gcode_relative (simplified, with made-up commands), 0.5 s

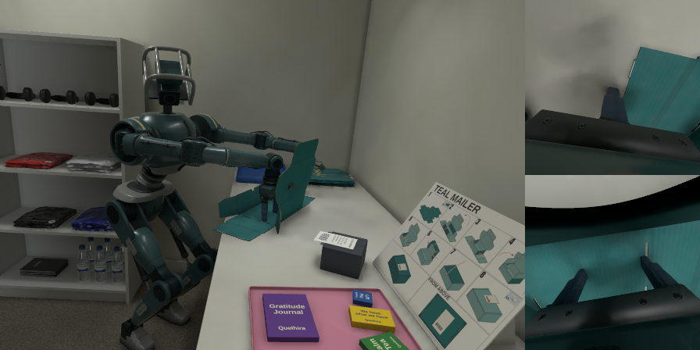R 546 13 15, 2 0 -100, 7 -100 0, 95. L 526 382 12, 0 0 -100, -2 -100 0, 0. Base. Camera 1107 -1132 502, -45 86 -25, 87 48 7

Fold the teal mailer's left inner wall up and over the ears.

T1 G91 G1 X0.0 Y0.0 Z0.0 A0.0 B0.0 C0.0 S95.7
T2 G91 G1 X1.7 Y-16.5 Z8.9 A0.0 B0.0 C0.0 S0.4
